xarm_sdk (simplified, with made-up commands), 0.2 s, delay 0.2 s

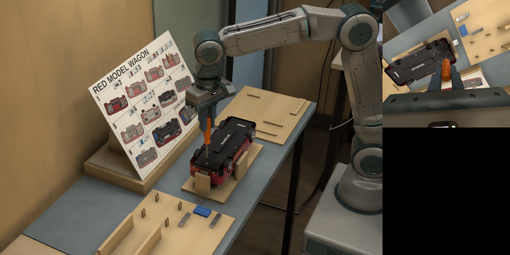R 459 231 228, 1 0 -100, 35 94 0, 17. Camera -48 1219 983, 40 -72 -57, -88 -48 -2
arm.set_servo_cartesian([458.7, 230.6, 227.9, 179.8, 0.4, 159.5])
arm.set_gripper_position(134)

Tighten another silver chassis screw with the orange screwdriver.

arm.set_servo_cartesian([456.0, 238.0, 227.5, 179.9, 0.4, 185.4])
arm.set_gripper_position(1)
